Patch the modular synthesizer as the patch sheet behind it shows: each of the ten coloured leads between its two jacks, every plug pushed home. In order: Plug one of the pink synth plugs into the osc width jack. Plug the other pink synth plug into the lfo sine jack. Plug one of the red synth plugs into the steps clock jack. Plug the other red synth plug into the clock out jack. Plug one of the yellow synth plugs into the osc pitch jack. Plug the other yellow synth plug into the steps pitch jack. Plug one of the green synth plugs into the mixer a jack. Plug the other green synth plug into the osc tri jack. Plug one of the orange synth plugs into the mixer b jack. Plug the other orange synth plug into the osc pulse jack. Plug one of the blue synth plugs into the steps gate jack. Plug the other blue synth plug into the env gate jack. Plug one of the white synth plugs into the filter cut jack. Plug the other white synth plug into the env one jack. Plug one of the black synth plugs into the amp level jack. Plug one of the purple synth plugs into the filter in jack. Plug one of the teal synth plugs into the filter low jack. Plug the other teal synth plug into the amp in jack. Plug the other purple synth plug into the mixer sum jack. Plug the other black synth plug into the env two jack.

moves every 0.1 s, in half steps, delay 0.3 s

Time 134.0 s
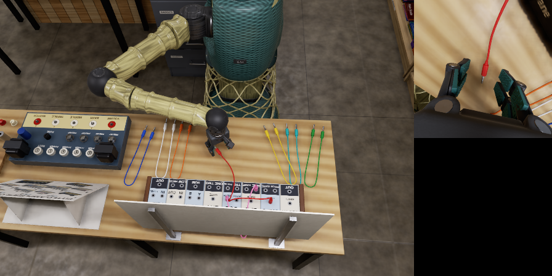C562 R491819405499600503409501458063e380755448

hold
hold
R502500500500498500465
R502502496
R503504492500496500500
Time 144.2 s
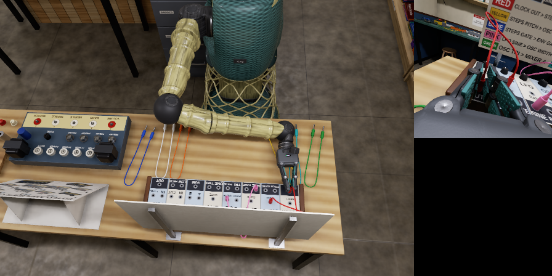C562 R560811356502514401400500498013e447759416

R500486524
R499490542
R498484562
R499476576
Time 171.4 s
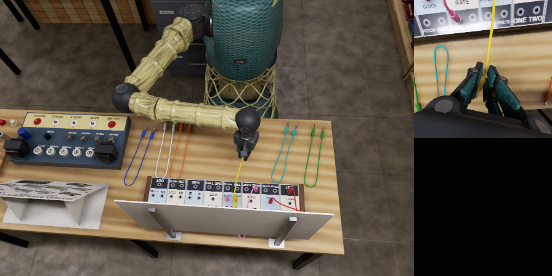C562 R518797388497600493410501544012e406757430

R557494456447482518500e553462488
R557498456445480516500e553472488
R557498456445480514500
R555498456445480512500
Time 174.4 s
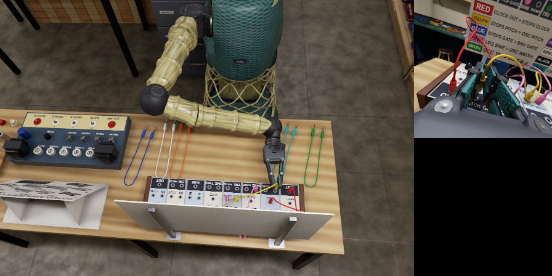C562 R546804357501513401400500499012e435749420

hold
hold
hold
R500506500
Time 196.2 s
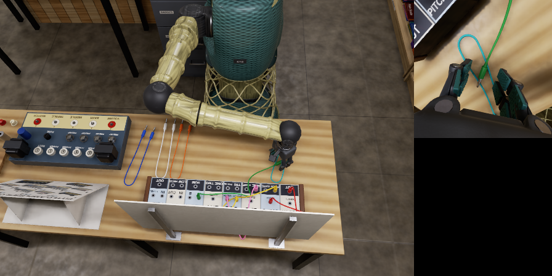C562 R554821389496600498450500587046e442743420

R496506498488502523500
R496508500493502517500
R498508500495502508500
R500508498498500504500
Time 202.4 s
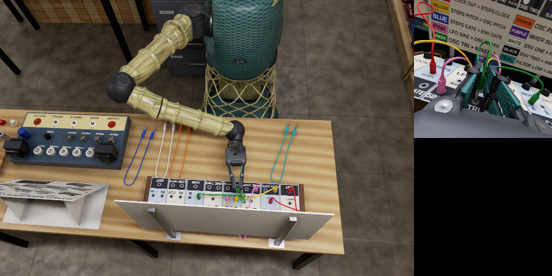C562 R509806357501508400400500499013e403746434

R501504508
R501504512
R501504514
R501504514
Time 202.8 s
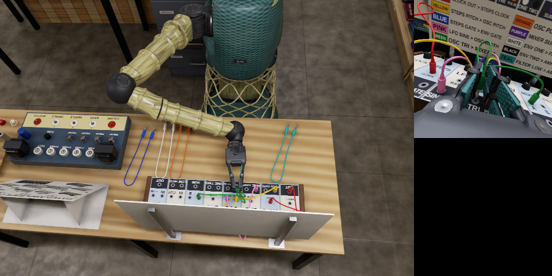C562 R509806357501506400400500499013e403746433

R501504514
R501504514
R501504512
R501504512
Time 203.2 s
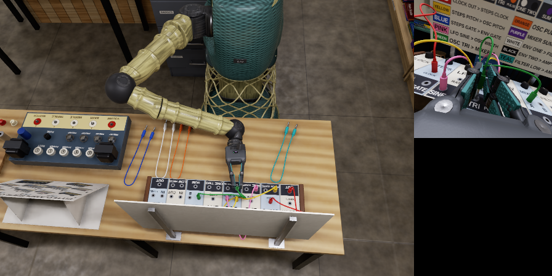C562 R509806359501506400400500499013e403746434

R501502510
hold
hold
hold
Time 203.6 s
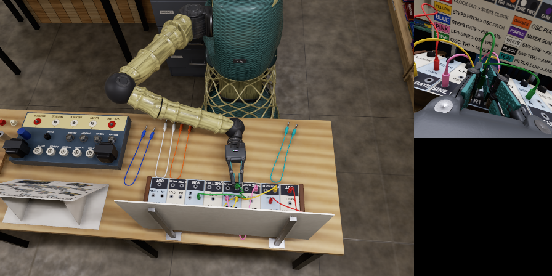C562 R509807361501507400400500499013e403746434

R500500504
R500502504500500500510
R500502506500500500506
hold
R502498498
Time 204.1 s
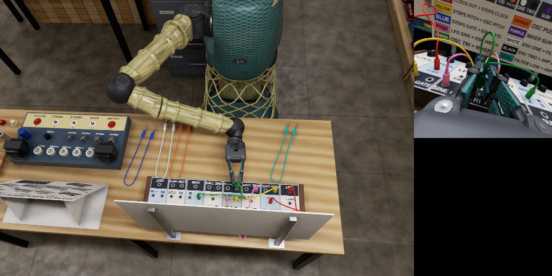C562 R509807361501507400400500499013e402746434

R501498490
R501498488
R501498490
hold
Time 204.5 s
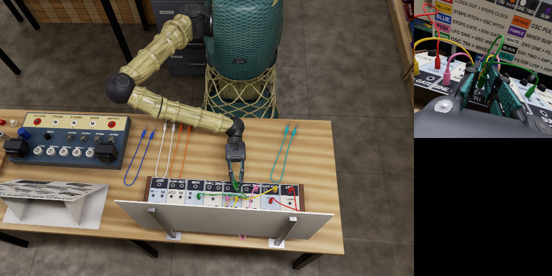C562 R509807362501507400400500499019e402747434

R500498498
R500500500500500500481
R500500500
hold
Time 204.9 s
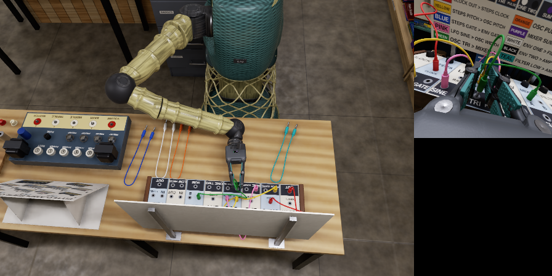C562 R509807360501507400400500499019e403747434

hold
hold
R500504500
R500508500
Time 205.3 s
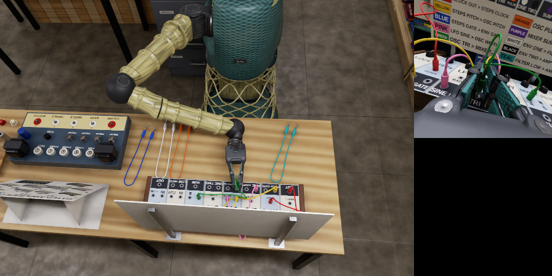C562 R509807360501507400400500499012e403747434

R500514500
R500518500
R500522500
R500528498
R500532498
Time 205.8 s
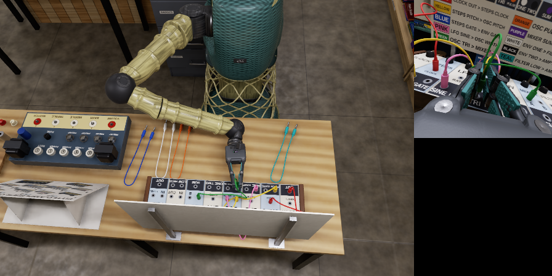C562 R509807360501506400400500499012e403747434

R500504496500500500500
R500504496504500500500
hold
hold
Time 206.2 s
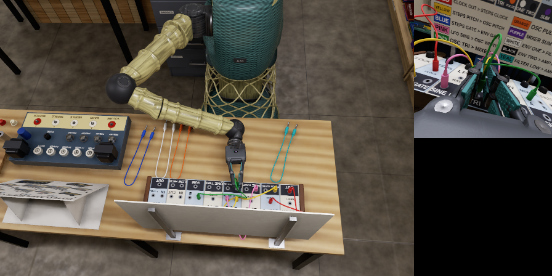C562 R509807360501505400400500499012e403748433

hold
hold
hold
R502502502
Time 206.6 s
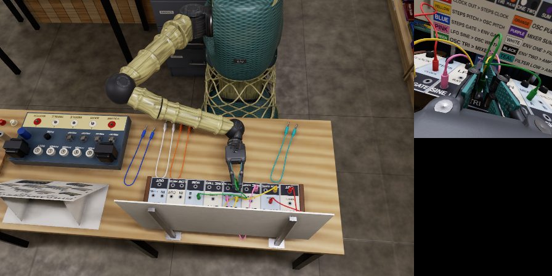C562 R509807360501506400400500499012e403747434

R502502504494500500500
R500504506490500501500
R501508508490500501500
R500512506492500501500
R500516506
R500520504
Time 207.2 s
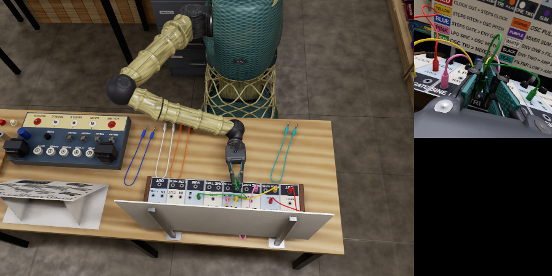C562 R509807360501503400400500499012e403748433

R500526504
R500530504
R500536504
R500502500504500500500
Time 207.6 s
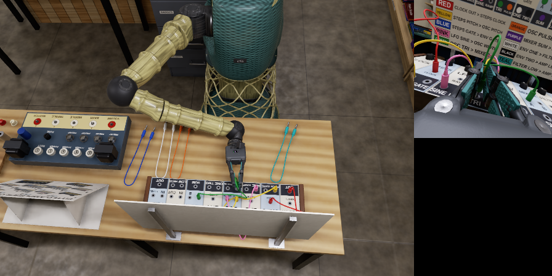C562 R509807361501498400400500499012e404750432

hold
hold
hold
hold
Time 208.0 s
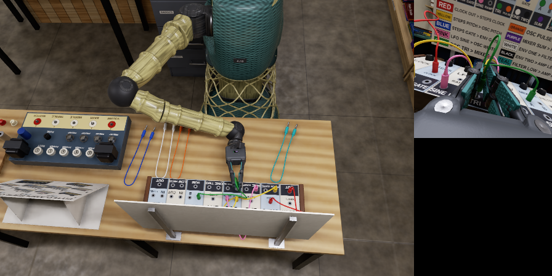C562 R509807360501497400400500499012e404750432

hold
R500502506
R501502508498500502500
R503504510494500500500
R501506512492500501500
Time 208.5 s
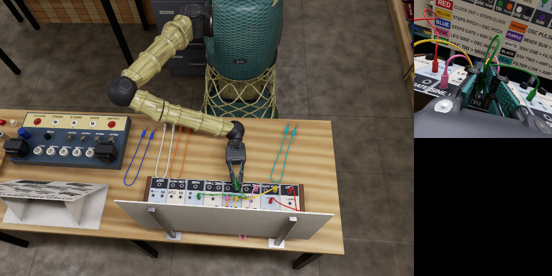C562 R509807360501498400400500499012e404750432

R501510512492498501500
R501516510
R501520510
R501524508
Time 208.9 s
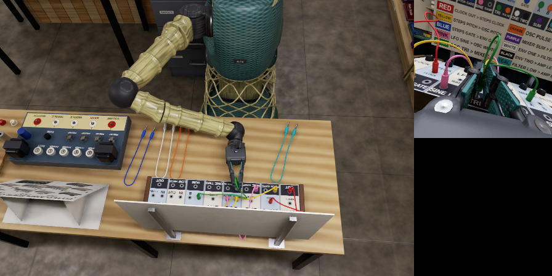C562 R509807361501494400400500499012e404751432

R501530508
R501534508
R500502498500500500500
hold
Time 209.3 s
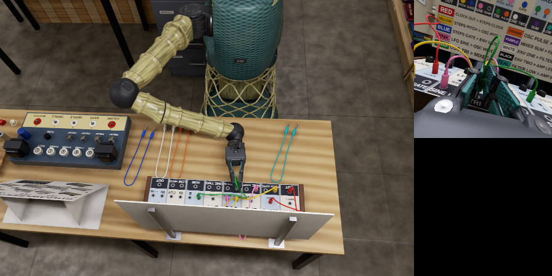C562 R509807361501490401400500499012e405752431

hold
hold
hold
hold
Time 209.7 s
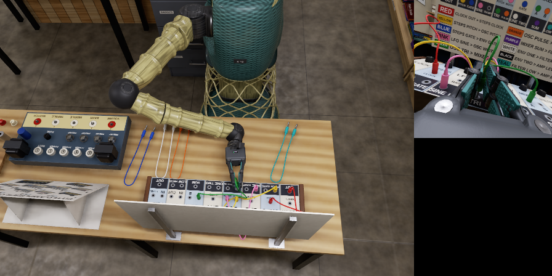C562 R509807361501490400400500499012e405752431

hold
R502500498502500500500
R502500496504500500500
R502502496506500500500
R502506496506500500500
R502512496
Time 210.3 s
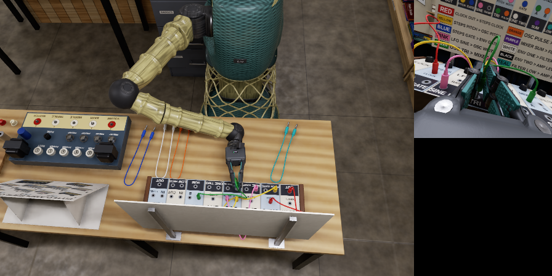C562 R509807361501491400400500499012e405752431

R502516496502500500500
R502520496
R502524498
R502528498
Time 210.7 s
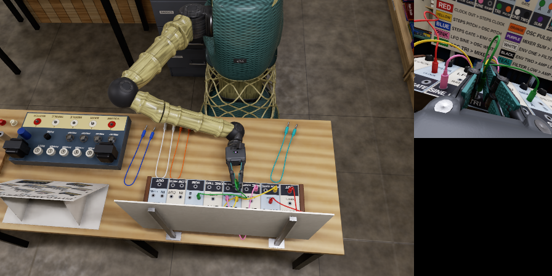C562 R509808360501495400400500499012e404752432

R502532496
R502536496
R502530500
R502520502
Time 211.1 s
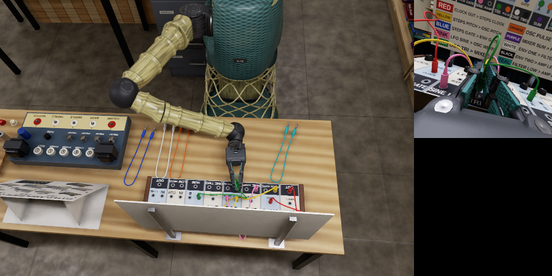C562 R509808360500494400400500500012e405752431

R502518502
R502520502
hold
hold
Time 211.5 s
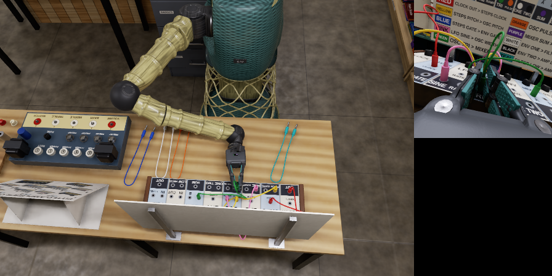C562 R509812360500495400400500499012e405755431

R502510502504498500510
R502502502504498500509
R503496508
R499490516
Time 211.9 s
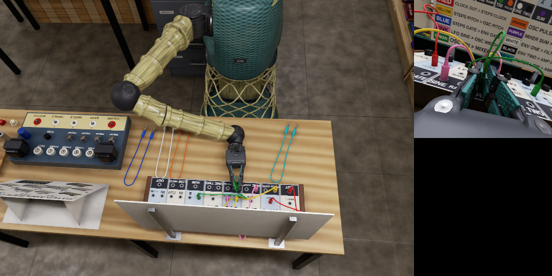C562 R509813360500494400400500500012e405755430

R499490540
R500490562
R501484574e496488504
R499478576500500500513
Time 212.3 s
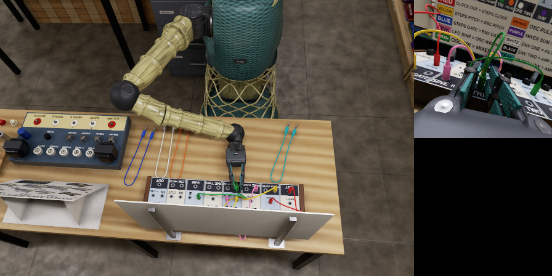C562 R509812361501496400400500499021e404754431

R500468558
R498460534498502500531
R501466514
R502480504
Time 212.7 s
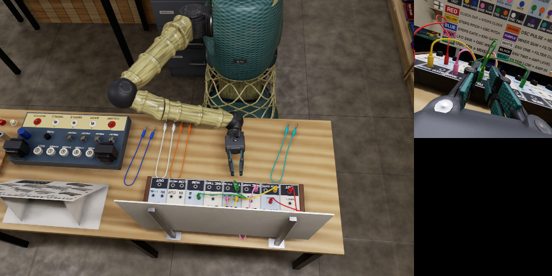C562 R509809376502496400400500498024e403752433

R500490500
hold
hold
hold
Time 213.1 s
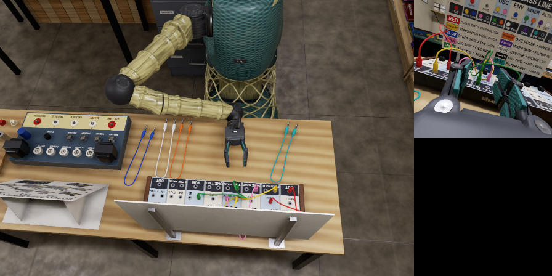C562 R509802381501496400400500499055e402749434

R502496500
R502484502
R500460502
R500434502
R500408502e484436527
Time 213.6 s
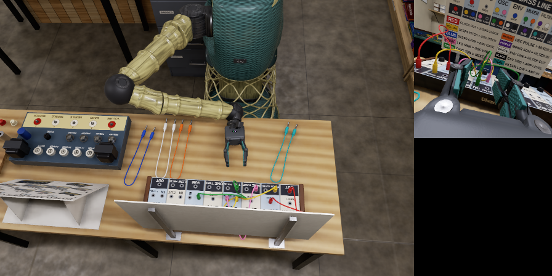C562 R509801381501496400400500499055e401748434

R502390504502500500500
R503382516508500501500
R502380530514502501500
R500384556524504500500
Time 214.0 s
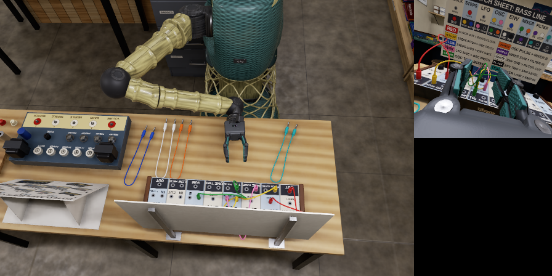C562 R509788381501495400400500499055e399740438

R500392578534504500500
R491402593542504499500
R479414598544504499500
R465434605546506499500
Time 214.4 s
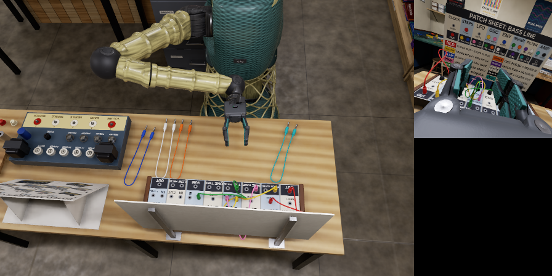C562 R509763388499507400400500501055e394723448

R454454608550506498500
R439490603554506498500
R429530593558506496503
R422564566560508496500
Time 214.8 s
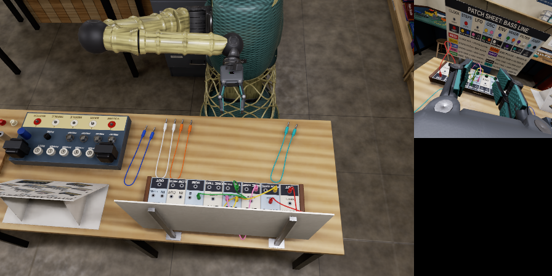C562 R504744409497537407400500504055e387707464

R420582538560508496500e434566529
R419590520560508496500e437580523
R419594512562508494503e442582524
R418594508560508494500e446582524
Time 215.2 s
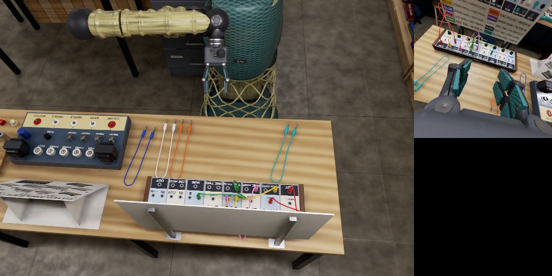C562 R490748429495571430400500508058e373710479

R420592506558508494500e452580524
R430592507552506494500
R440590506544506495500
R460586505530504496500
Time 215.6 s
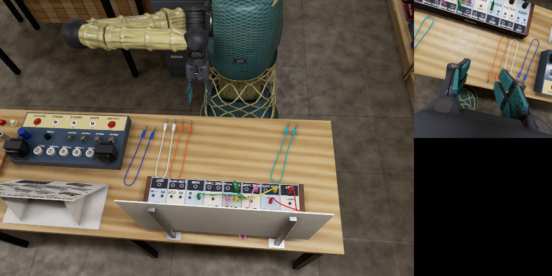C562 R472768433496594467401501513061e360727484

R480586501516502499500
R492588501e492544495
R498588500502500500500
R500586500
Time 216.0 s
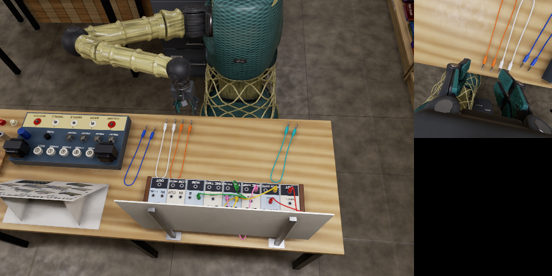C562 R460785434500600497401501517061e352741489

R502582500
R502572500
R502558500
R500538500
